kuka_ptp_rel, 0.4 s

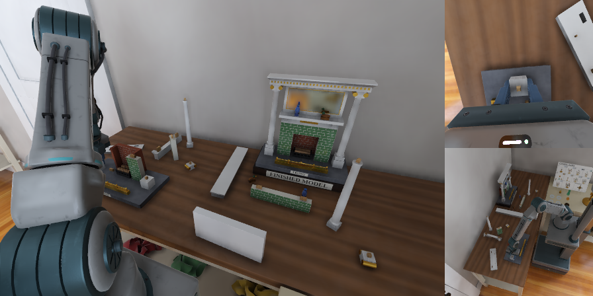R joints -35 47 19 94 -12 32 -31, 428 458 40, 1 20 -98, 100 -3 0, 34. Torso joints 528. Base. Camera -16 -258 525, 79 33 -52, 37 -93 -2

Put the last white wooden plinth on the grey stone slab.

PTP_REL {A1 0.15, A2 -0.01, A3 0.13, A4 0.07, A5 0.07, A6 -0.09, A7 -0.11}
GRIP(48.5)
